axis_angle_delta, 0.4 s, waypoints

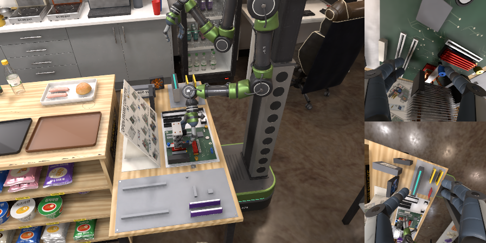R 388 -316 346, 0 0 -100, -91 -41 0, 65, tips 0 -42 145, 12 40 146, -12 40 146. L 396 237 47, 30 14 -94, -38 93 1, 81, tips 0 48 146, 12 -50 147, -12 -50 147. Base. Camera 493 1291 1068, -6 -75 -65, -99 11 -4

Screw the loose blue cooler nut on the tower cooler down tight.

right position: 0.2 0.0 -0.1; rotation: -0.53 0.81 0.25 0.3; gripper: 6.5; thumb: 0.0 0.0 0.0; index: 0.0 0.0 0.0; middle: 0.0 0.0 0.0
left position: 1.7 0.1 0.1; rotation: -0.09 -0.42 -0.90 2.8; gripper: 6.9; thumb: 0.0 -1.1 0.0; index: 0.0 0.0 0.0; middle: 0.0 0.0 0.0
base: 0.0 0.0 0.0
